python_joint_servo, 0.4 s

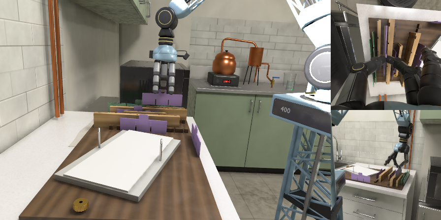R joints 82 29 37 111 -16 48 -103, 437 -453 153, 4 9 -100, 41 91 10, 0, tips 0 -11 175, 30 100 174, 0 9 177, -30 100 174. Torso joints 562. Camera 865 461 331, -42 -87 -26, -90 42 6
arm.servo_j([1.425, 0.509, 0.640, 1.936, -0.275, 0.842, -1.803])
arm.gripper.move(0.000)
arm.move_thumb(0.000, -0.011, 0.175)
arm.move_index(0.030, 0.100, 0.174)
arm.move_middle(0.000, 0.009, 0.177)
arm.move_ring(-0.030, 0.100, 0.174)
torso.move(0.562)

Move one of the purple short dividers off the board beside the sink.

arm.servo_j([1.421, 0.485, 0.657, 1.916, -0.254, 0.876, -1.734])
arm.move_thumb(0.000, 0.010, 0.163)
arm.move_index(0.030, 0.099, 0.175)
arm.move_middle(0.000, -0.025, 0.157)
arm.move_ring(-0.030, 0.096, 0.176)
